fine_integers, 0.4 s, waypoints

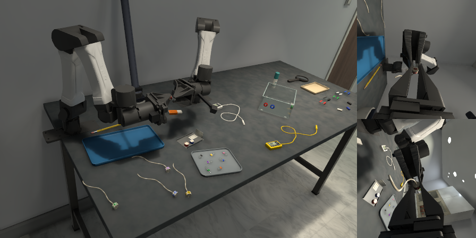R 268 -17 189, 4 100 6, 3 -6 100, 16. L 289 5 188, 5 -99 9, -3 9 100, 16. Camera 941 -508 634, -65 54 -54, 57 81 12
26757,-1684,18883,753,21501,22879,1590,28924,547,18813,14778,222,587,1640

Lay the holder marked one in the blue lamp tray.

26875,-1686,19025,706,21461,22878,1167,28921,552,18968,14757,202,608,2186
